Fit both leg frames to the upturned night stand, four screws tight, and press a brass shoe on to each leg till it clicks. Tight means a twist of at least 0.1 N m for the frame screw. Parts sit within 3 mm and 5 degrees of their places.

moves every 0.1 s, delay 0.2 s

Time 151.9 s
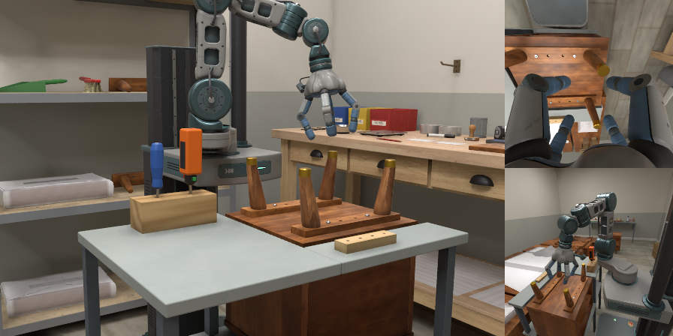C509 R552526603520597485596478482094t500443658i556500657m500556657r444500658e471441607

R496494484497501496500r499500500
R499497493498500498500
hold
R500500500500500500500
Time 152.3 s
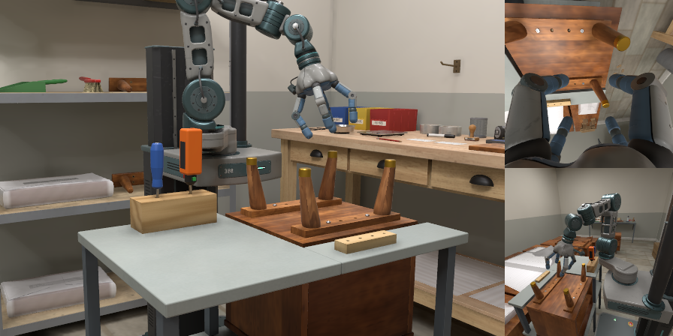C509 R549522591531592477592465484099t500441658i559500657m500559657r441500657e461441607

hold
hold
hold
hold
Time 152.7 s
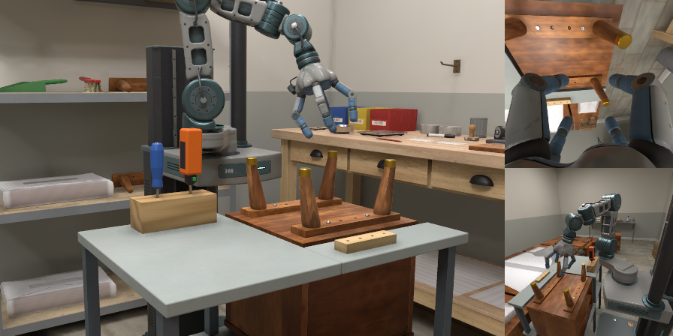C509 R549522590532592476592464484099t500441658i559500657m500559657r441500657e460441607

hold
hold
hold
hold
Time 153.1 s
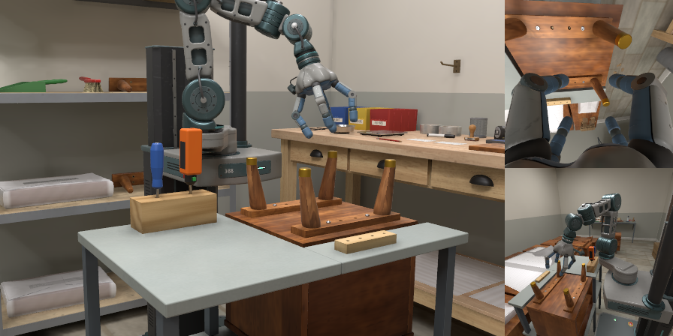C509 R549522590532592476592464484099t500441658i559500657m500559657r441500657e460441607

hold
hold
hold
hold
